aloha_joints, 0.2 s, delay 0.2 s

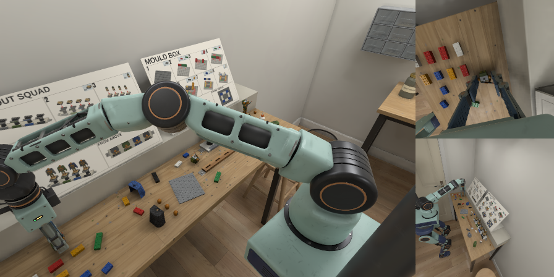R joints -30 71 47 52 -46 71 -29, 470 500 32, -1 0 -100, 99 11 -1, 37. Torso joints 385. Base. Camera -35 394 635, 60 -51 -61, -64 -77 1
[-0.524, 1.246, 0.812, 0.912, -0.802, 1.247, -0.513, 0.27, 0.385, 0.000, 0.000, 0.000]

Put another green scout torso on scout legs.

[-0.523, 1.240, 0.814, 0.913, -0.799, 1.251, -0.513, 0.20, 0.385, 0.000, 0.000, 0.000]
